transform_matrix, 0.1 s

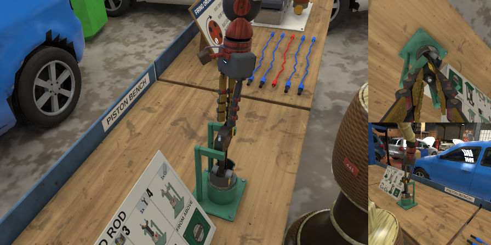R 572 -100 291, 13 15 -98, -5 99 14, 21. Base. Camera 845 473 814, -20 -73 -65, -95 30 -5
matrix: -0.990 -0.051 0.133 0.572 -0.031 0.989 0.146 -0.100 -0.139 0.141 -0.980 0.291; gripper: 0.021
base: 0.000 0.000 0.000

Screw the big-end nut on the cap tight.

matrix: -0.959 -0.251 0.134 0.572 -0.232 0.962 0.143 -0.100 -0.165 0.106 -0.981 0.291
base: 0.000 0.000 0.001
